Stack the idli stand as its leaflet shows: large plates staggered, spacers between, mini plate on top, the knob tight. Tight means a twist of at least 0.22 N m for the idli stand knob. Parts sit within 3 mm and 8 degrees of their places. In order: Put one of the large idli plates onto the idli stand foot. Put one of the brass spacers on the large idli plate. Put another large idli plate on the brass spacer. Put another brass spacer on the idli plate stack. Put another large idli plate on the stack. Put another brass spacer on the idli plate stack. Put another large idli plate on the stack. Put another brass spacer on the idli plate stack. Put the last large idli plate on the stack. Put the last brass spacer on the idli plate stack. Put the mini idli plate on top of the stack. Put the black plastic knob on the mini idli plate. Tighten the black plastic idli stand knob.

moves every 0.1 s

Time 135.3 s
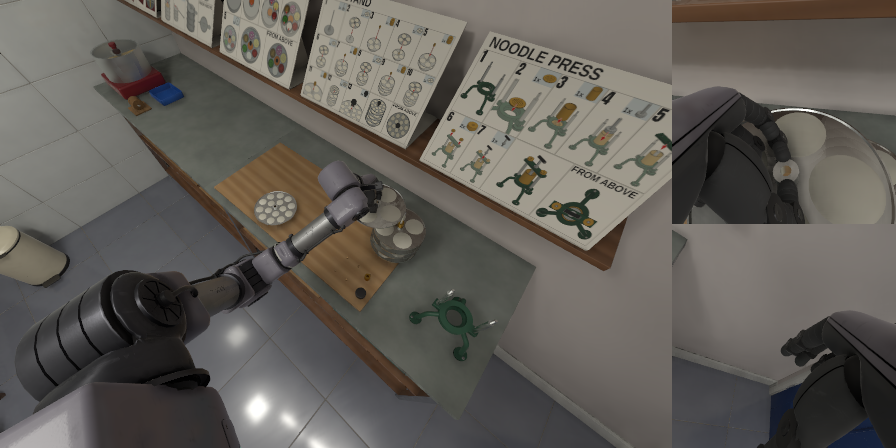C557 R620641216507599489589499545096t515488623i526605624m505606625r484606622l460602603e540646187 L533651366543589485481492402008t516471608i522441610m505455562r488457556l472460551e448645303 E556557

L544501494
L542500494
L539500494
L528502496501501500500
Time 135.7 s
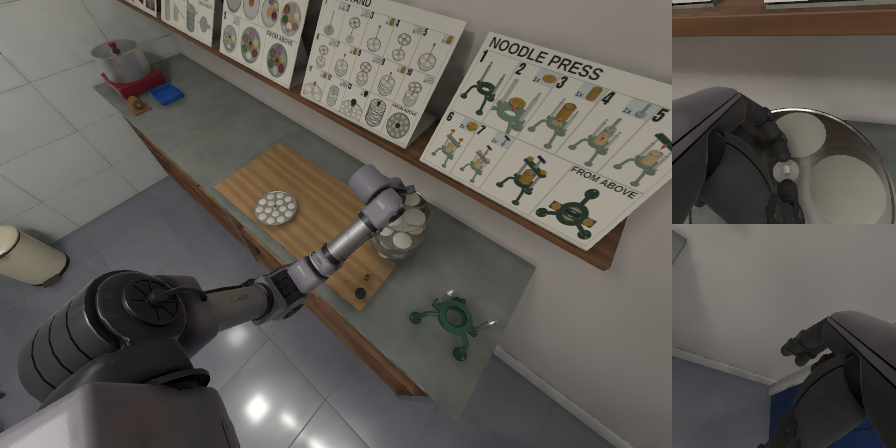C557 R620641216507599489589499545096t515488623i526605624m505606625r484606622l460602603e540646187 L550651364543589484480492402008t516471608i522441610m505455562r488457556l472460551e469644296 E556557

L515504498
L505508500
L502511500
L500513500
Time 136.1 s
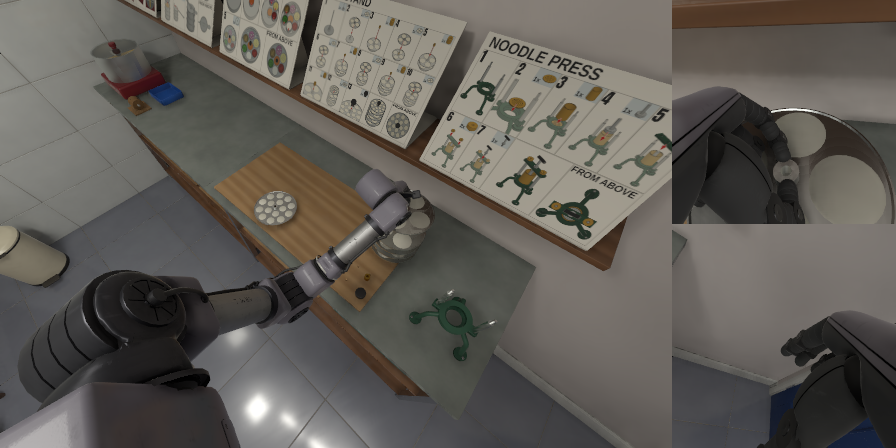C557 R620641216507599489589499545096t515488623i526605624m505606625r484606622l460602603e540646187 L552655363543589485479493403008t516471608i522441610m505455562r488457556l472460551e473644294 E556557

L499513500
L499512500
L500508500
hold
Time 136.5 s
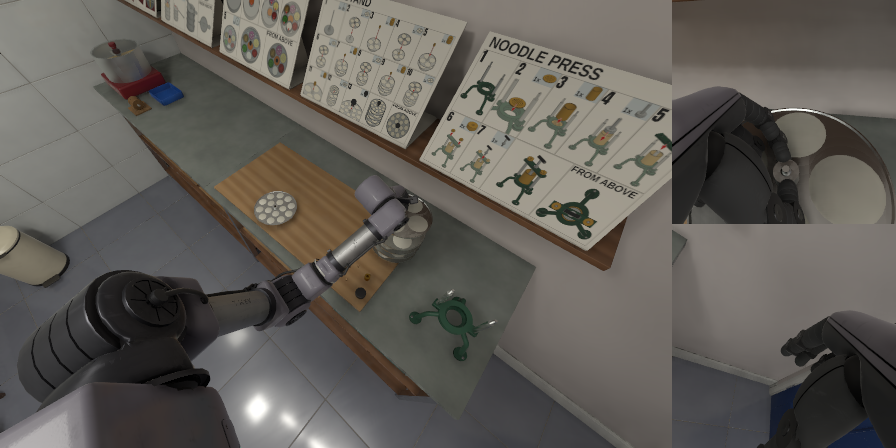C557 R620641216507599490589499545096t515488623i526605624m505606625r484606622l460602603e540646187 L552659363543589484479493403008t516471608i522441610m505455562r488457556l472460551e471645293 E556557

L500501500
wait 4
L499499501
hold
hold
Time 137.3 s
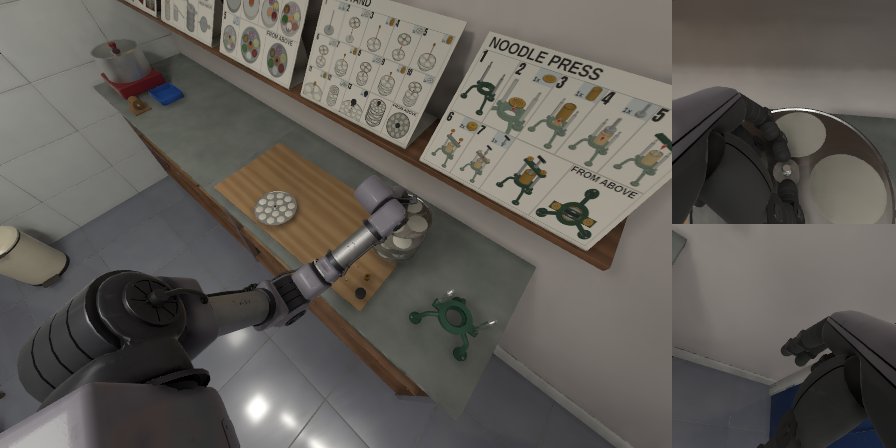C557 R620641216507599490589499545096t515488623i526605624m505606625r484606622l460602603e540646187 L552659364543589485479493402008t516471608i522441610m505455562r488457556l472460551e471645293 E556557

hold
L500503500
L500507500
L500514500t500492497
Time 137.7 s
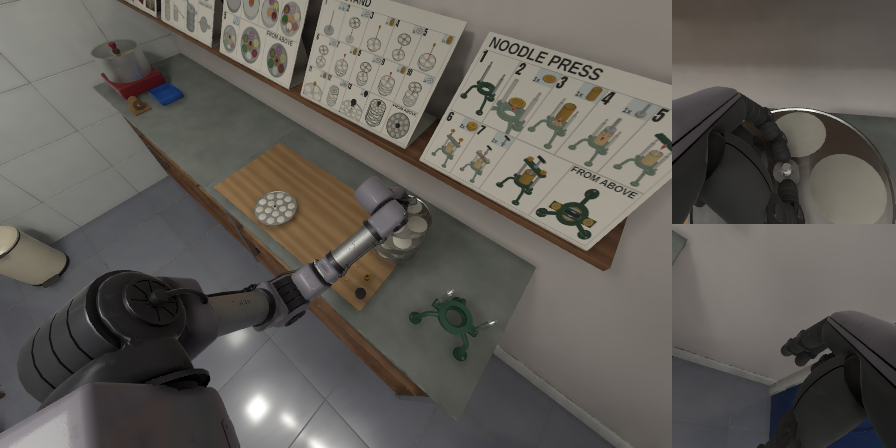C557 R620641216507599490589499545096t515488623i526605624m505606625r484606622l460602603e540646187 L552661364543589485479493402008t516471608i522441610m505455562r488457556l472460551e471645293 E556557

L500519500
L500519500
L499515501
L499509501
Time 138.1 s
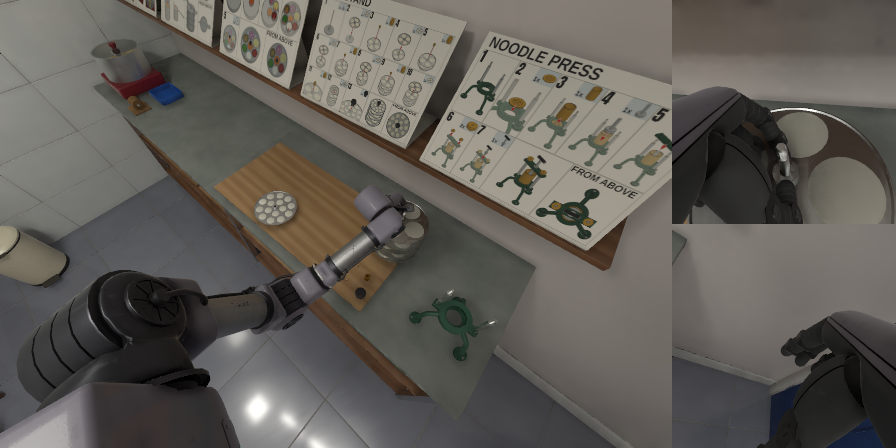C557 R620641216507599489589499545096t515488623i526605624m505606625r484606622l460602603e540646187 L552668363543589484479493403007t515471608i522441610m505455562r488457556l472460551e469646291 E556557

L500507501t502494498i500507496
Lt501498500i500502499
Lt500501500i500499500
hold
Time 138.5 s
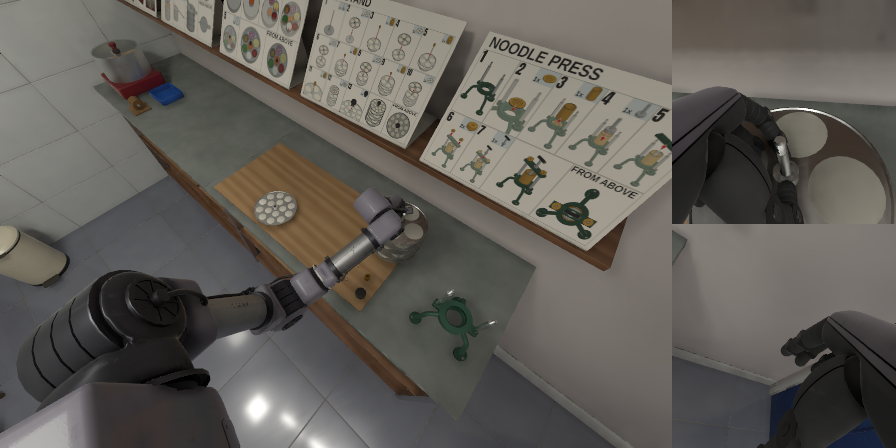C557 R620641216507599490589499545096t515488623i526605624m505606625r484606622l460602603e540646187 L552670364543589485479493402009t515472609i522440610m505455562r488457556l472460551e469646291 E556557

Lt500501500i500499500
Lt500501500
Lt500503500i500497500
Lt500507499i501492499m500501503r500501503l500501502
Lt500504500m500501506r500501505l501502505
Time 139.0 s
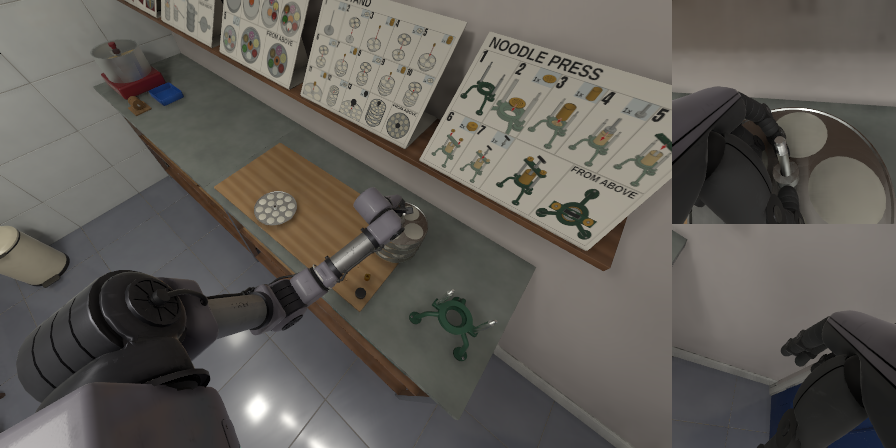C557 R620641216507599490589499545096t515488623i526605624m505606625r484606622l460602603e540646187 L552670364543589485479493402017t515477608i523434610m505456564r488458557l472461552e469646291 E556557

Lt500501500i500496499r500501505l501502506
Lt500498500i500499500m500500506r500501505l500501505
Lm500500506r500501505l500500504
Lr500501504
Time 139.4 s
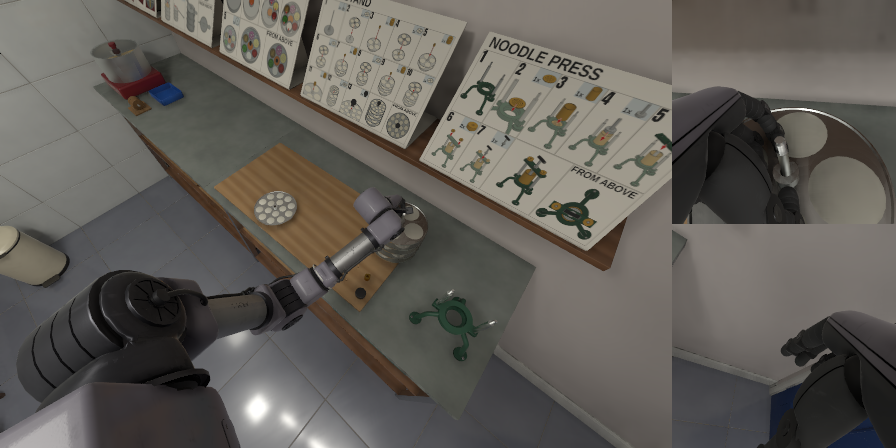C557 R620641216507599490589499545096t515488623i526605624m505606625r484606622l460602603e540646187 L552670364543589485479493402017t515476608i523432610m505456572r489459564l473462559e469646291 E556557

Lt501499500m500500503
hold
Lt500502500i500498500
L500497500t500503500i500497500
L499494500t500500501i500499500
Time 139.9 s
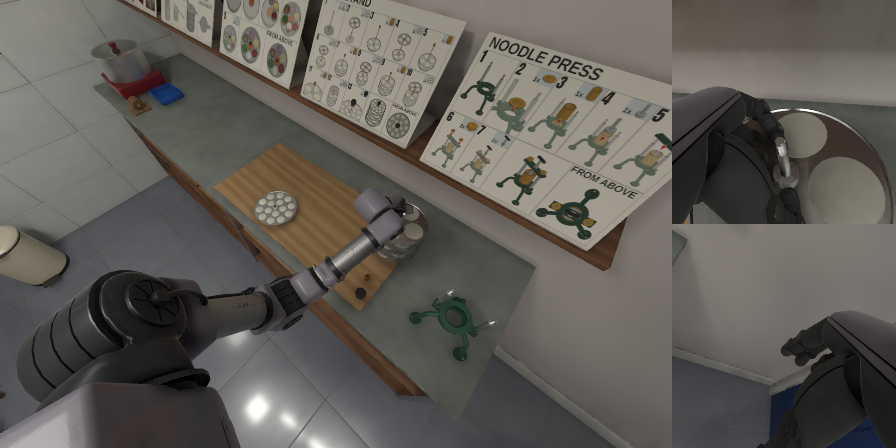C557 R620641216507599490589499545096t515488623i526605624m505606625r484606622l460602603e540646187 L552669364543589485479493402019t515477608i523430610m505456574r489460566l473462559e469646291 E556557

L494492502t500499500i500501500
L486492504
L474493504500503500500
L465493501500506500500
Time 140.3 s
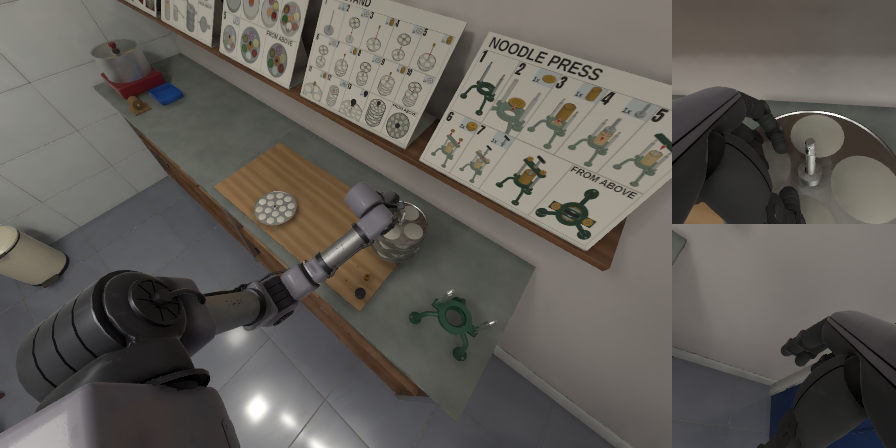C557 R620641216507599490589499545096t515488623i526605624m505606625r484606622l460602603e540646187 L545666365542589484477494403018t515477608i523431610m505456574r489460566l473462559e464647294 E556557

L463496489499510500500
L465500476499514500500
L468504465500518500500
L469505460500520500500
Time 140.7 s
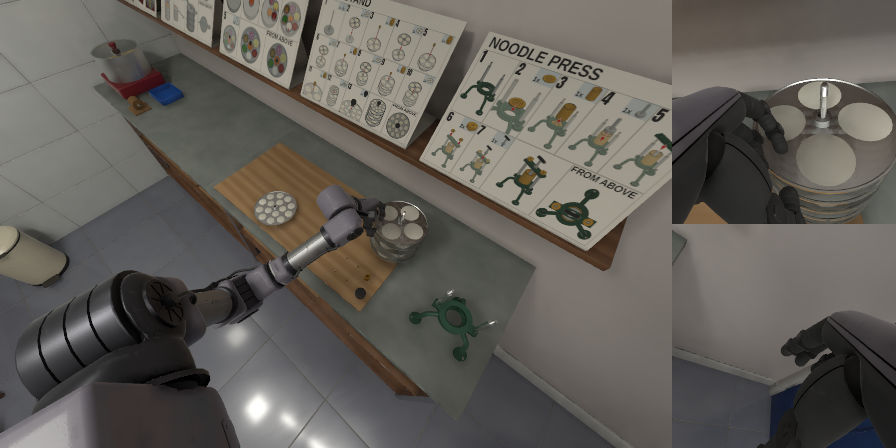C557 R620641216507599490589499545096t515488623i526605624m505606625r484606622l460602603e540646187 L530666354538589476457494410018t515477608i523431610m505456574r489460566l473462559e443649295 E556557

L470506459499521500500
L472510460499521500500
L478519466499519499500
L486530473499517500500
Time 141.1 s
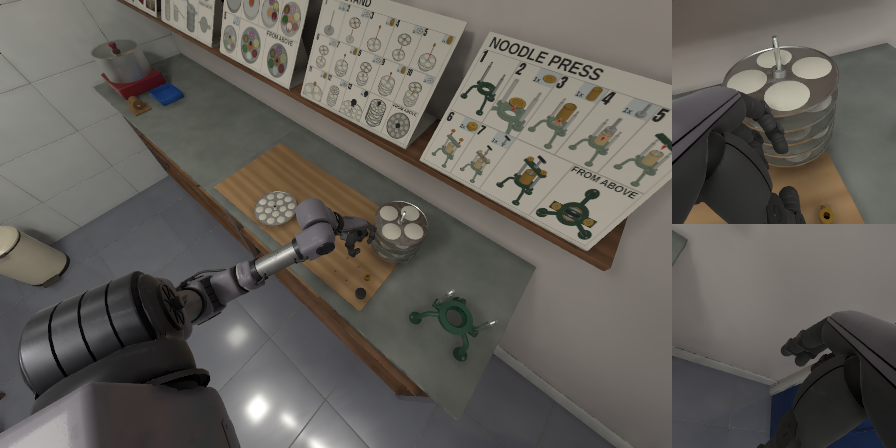C557 R620641216507599490589499545096t515488623i526605624m505606625r484606622l460602603e540646187 L520672339530589466434493425018t515477608i523431610m505456574r489460566l473462559e423646294 E556557

L497543483499515500500
L506552490500512500500
L509552495500510499500
L508545497500508500500
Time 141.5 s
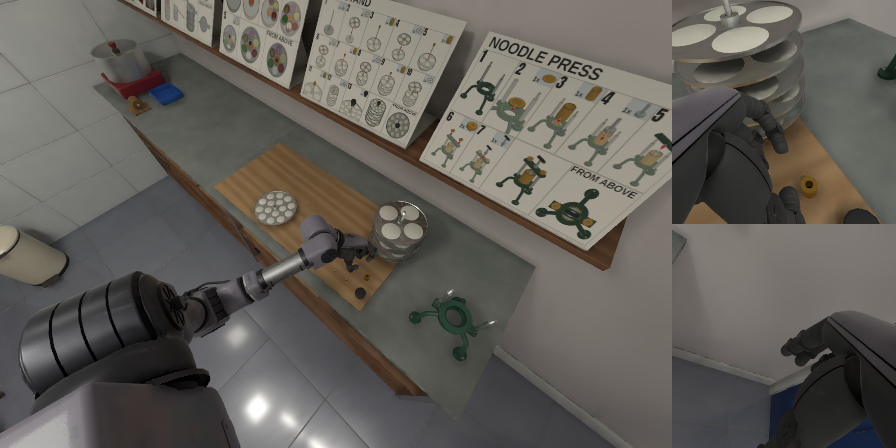C557 R620641216507599489589499545096t515488623i526605624m505606625r484606622l460602603e540646187 L521692335524589461423493437018t515477608i523431610m505456574r489460566l473462559e425649288 E556557

L506534499500505500500
L505520500500503500500
L502510500
hold
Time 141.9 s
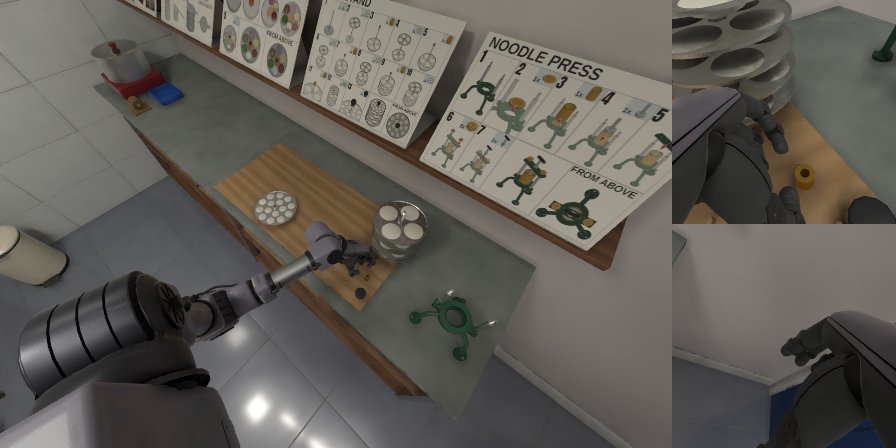C557 R620641216507599490589499545096t515488623i526605624m505606625r484606622l460602603e540646187 L523699334522589460420493440018t515477608i523431610m505456574r489460566l473462559e430651287 E556557

hold
hold
L503502498
L507506496
L511510493
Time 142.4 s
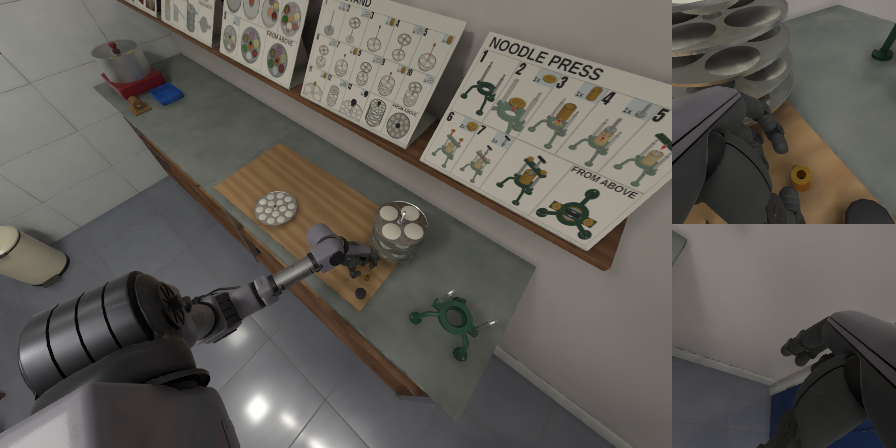C557 R620641216507599489589499545096t515488623i526605624m505606625r484606622l460602603e540646187 L525701333522589460420493440018t515477608i523431610m505456574r489460566l473462559e432651285 E556557

L511513493
L507514495
L503512498
L501509500501500500500
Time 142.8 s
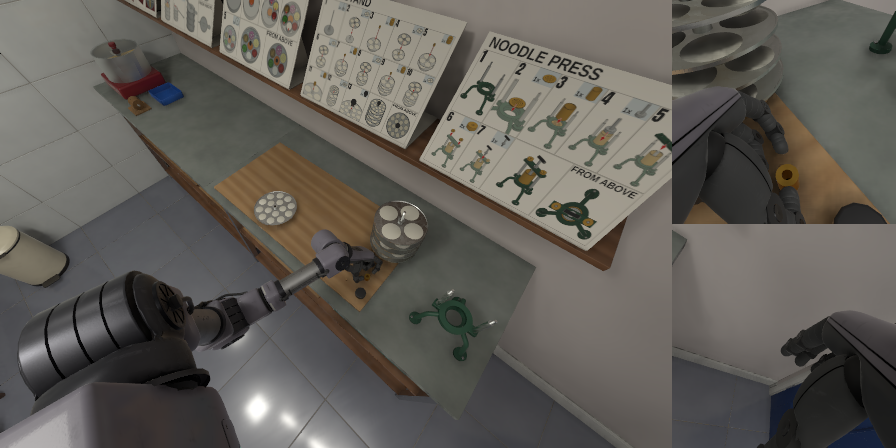C557 R620641216507599489589499545096t515488623i526605624m505606625r484606622l460602603e540646187 L527706332522589460420493440018t515477608i523431610m505456574r489460566l473462559e436652283 E556557

L500507500
hold
hold
hold
Lt500498500i500503500
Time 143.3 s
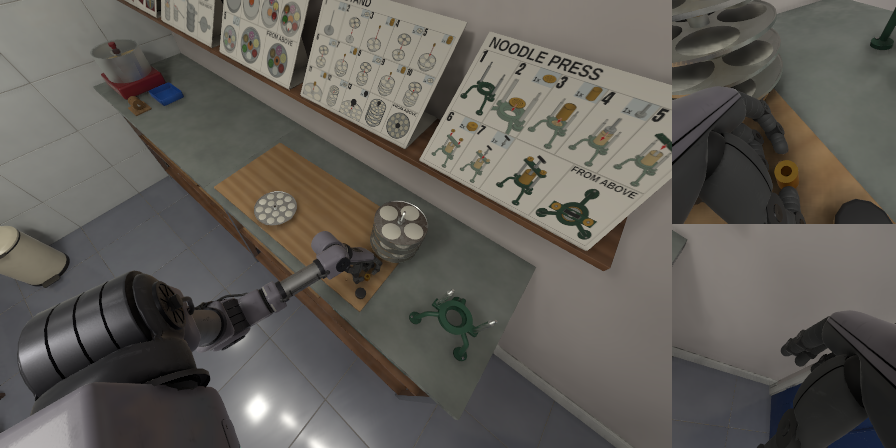C557 R620641216507599490589499545096t515488623i526605624m505606625r484606622l460602603e540646187 L527707332522589461420493440018t515477608i523431610m505456574r489460566l473462559e437653282 E556557

Lt500496500i500505500
Li500505500
Lt500497500i500505500
Li500505500
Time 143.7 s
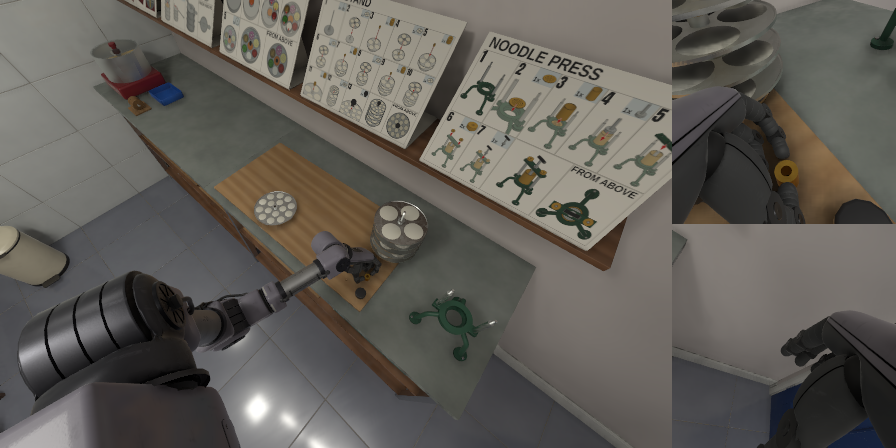C557 R620641216507599490589499545096t515488623i526605624m505606625r484606622l460602603e540646187 L527707332522589461420493440012t515473608i522436610m505456574r489460566l473462559e437653282 E556557

Lt500498500i500505500
Lt500497500i500505500
Lt500501500i500501500
Lt500498499i500502498m500500499
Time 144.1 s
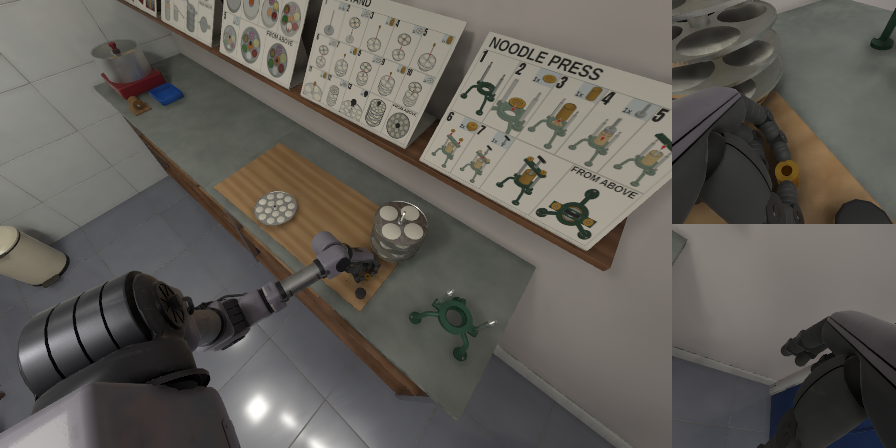C557 R620641216507599490589499545096t515488623i526605624m505606625r484606622l460602603e540646187 L527707332522589461420493440008t515471609i522441610m505456574r489460566l473462559e437653282 E556557

Lt501495498i500504497m500500497r500500497l500500497
Lt501494498i500505497
Lm500500497r500500497
Lt501493498i500507497m500500497r500500497l500500498
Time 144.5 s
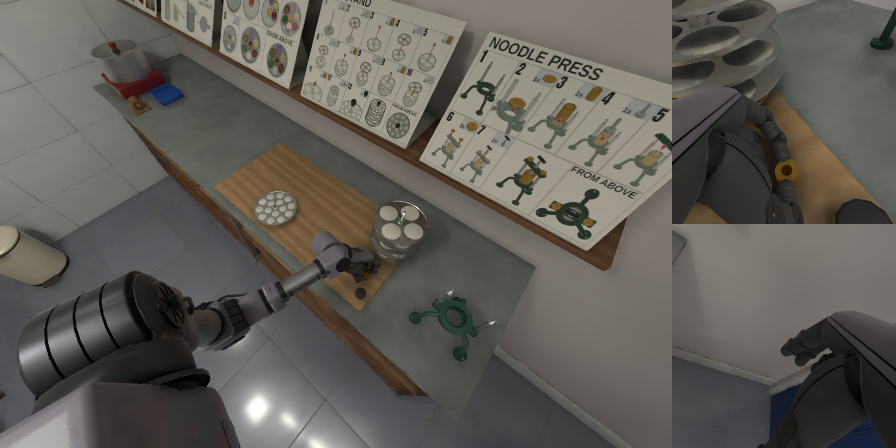C557 R620641216507599490589499545096t515488623i526605624m505606625r484606622l460602603e540646187 L527707332522589461420493440007t515471608i522441609m505456571r489460563l473462557e437653282 E556557

Lm500500497l500500498
Lm500500497r500500497l500500498
Lm500500497r500499497l500499498
hold
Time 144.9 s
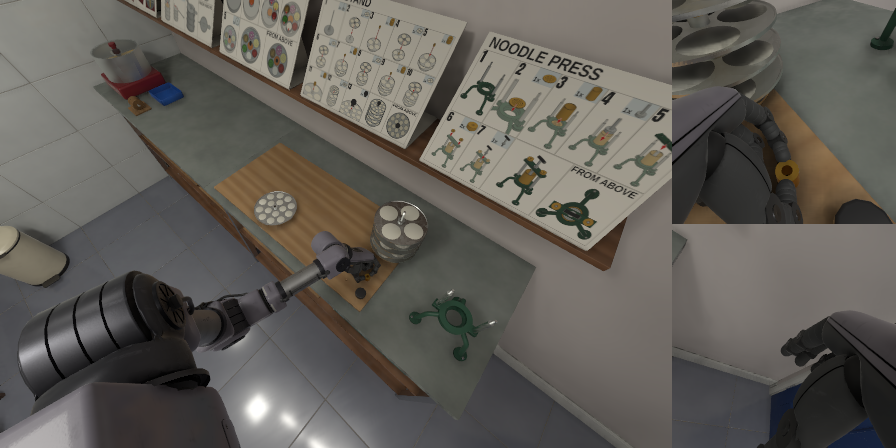C557 R620641216507599490589499545096t515488623i526605624m505606625r484606622l460602603e540646187 L527707332522589461420493440006t515470608i522441609m505456567r488459559l473462554e437653282 E556557

L500498500m500500497r500499498l500499498
L500493500
L500483500500499500500
L500471500500497500500m500499498r500499499l500499499
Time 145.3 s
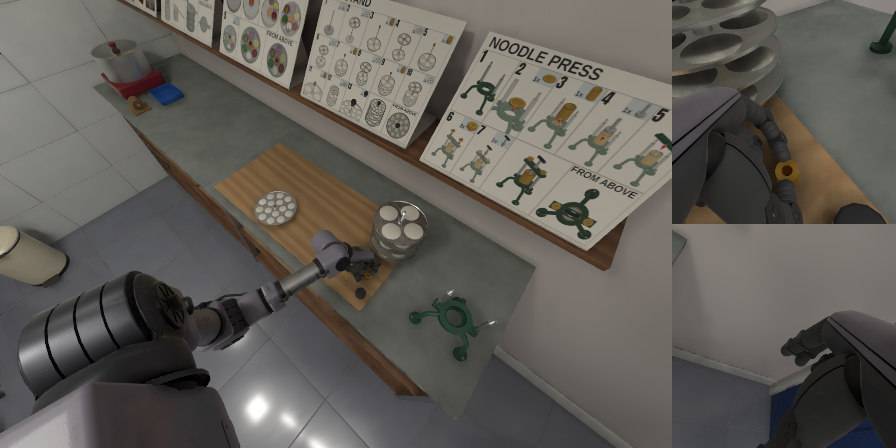C557 R620641216507599490589499545096t515488623i526605624m505606625r484606622l460602603e540646187 L527704332522589461420493440006t515470608i522441609m505456564r488458557l472461552e436652282 E556557

L499463500500493500500
L498459499500488500500
L498458499499484500500
L498456499499482500500
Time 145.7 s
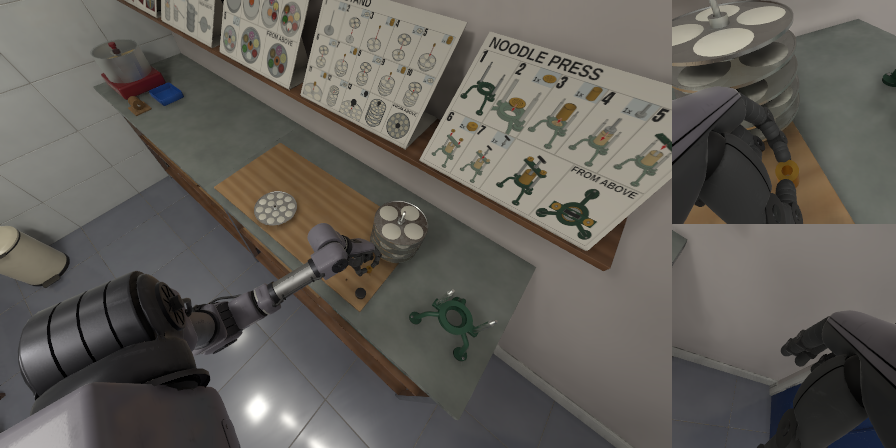C557 R620641216507599490589499545096t515488623i526605624m505606625r484606622l460602603e540646187 L527688332528589465431493428007t515470608i522441609m505455563r488457556l472460551e433653280 E556557

L498455499500480500500
L499456499500480500500
L502458504500481500500
L508461513500483500500
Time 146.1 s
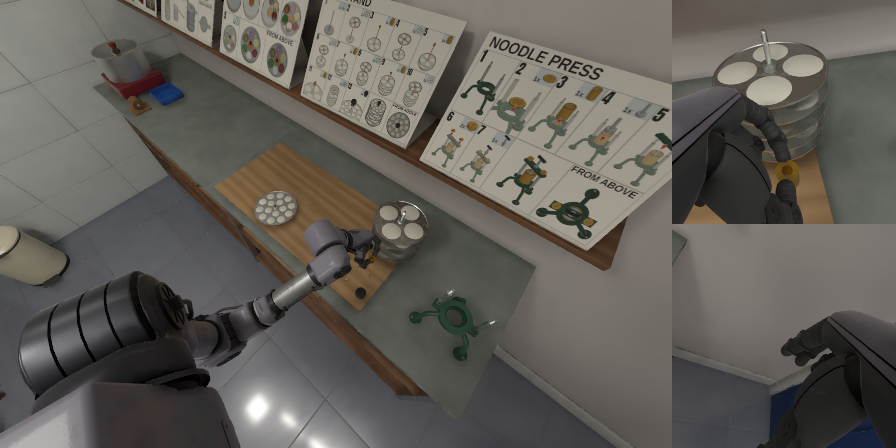C557 R620641216507599489589499545096t515488623i526605624m505606625r484606622l460602603e540646187 L526672332536589473451493413007t515470608i522441609m505455563r488457556l472460551e437654274 E556557

L515467524500485501500
L522473535500488501500
L527479543500490500500
L529481548500492500500
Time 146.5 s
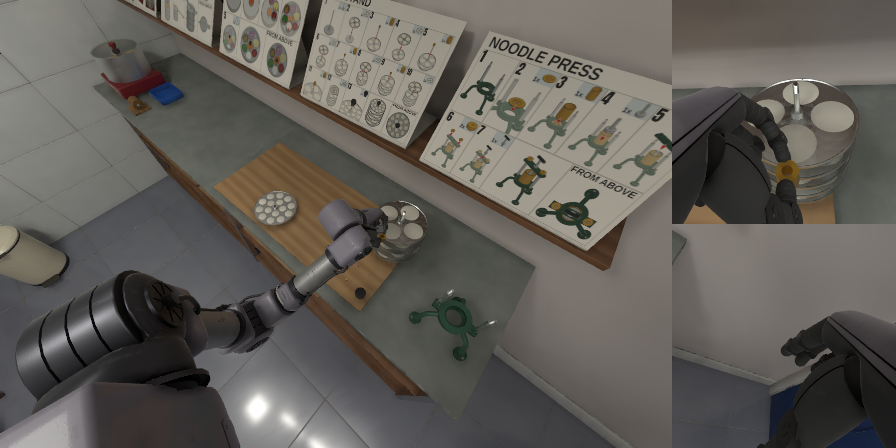C557 R620641216507599489589499545096t515488623i526605624m505606625r484606622l460602603e540646187 L534659345541589481470493405007t515470608i522441609m505455563r488457556l472460551e452652283 E556557

L528483546500493500500
L526485542501493500500
L520489533501494500500
L514493522
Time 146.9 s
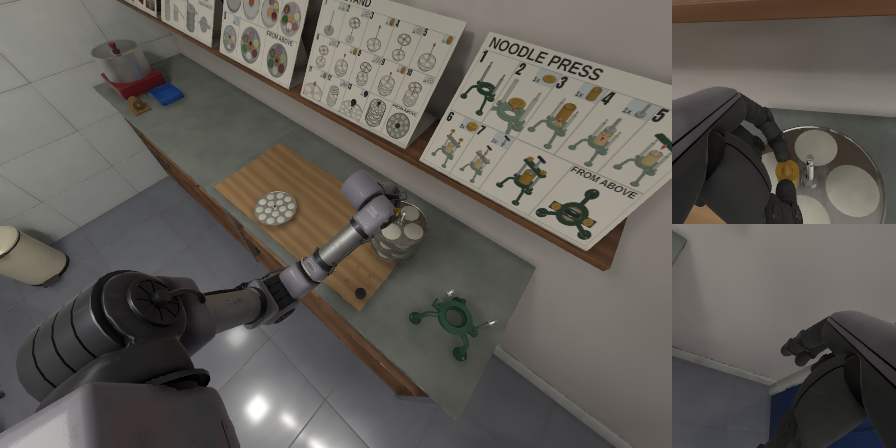C557 R620641216507599490589499545096t515488623i526605624m505606625r484606622l460602603e540646187 L545652362543589484479493402007t515470608i522441609m505455563r488457556l472460551e466646295 E556557

L508497512500498500500
hold
hold
hold
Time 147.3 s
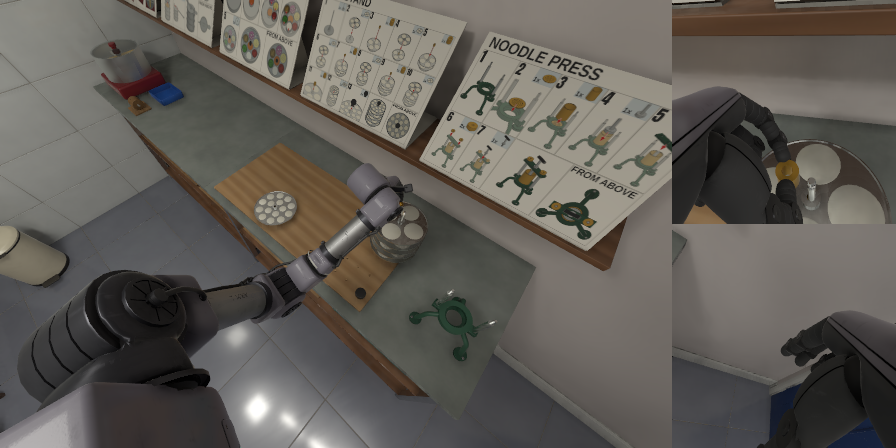C557 R620641216507599490589499545096t515488623i526605624m505606625r484606622l460602603e540646187 L547651365543589485481493402007t515470608i522441609m505455563r488457556l472460551e468644297 E556557

hold
L503500499
L506500498
L510501496
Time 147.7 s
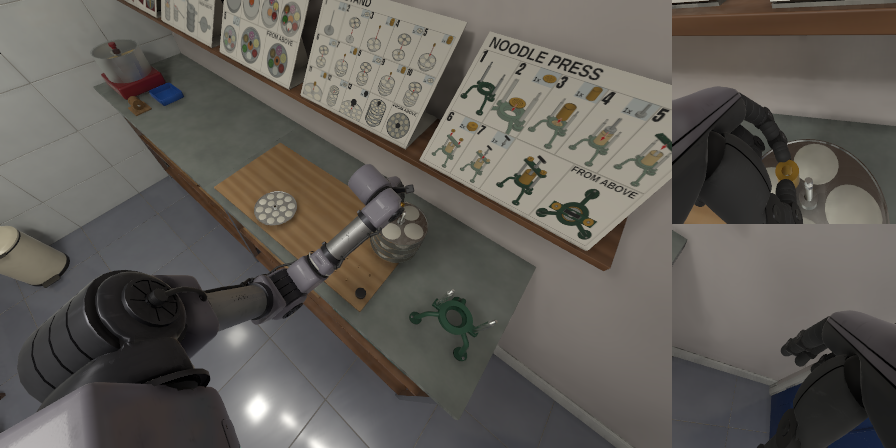C557 R620641216507599489589499545096t515488623i526605624m505606625r484606622l460602603e540646187 L548652365543589485481493402007t515470608i522441609m505455563r488457556l472460551e469644297 E556557

L512502496
L510502496
L506502498
L502504499
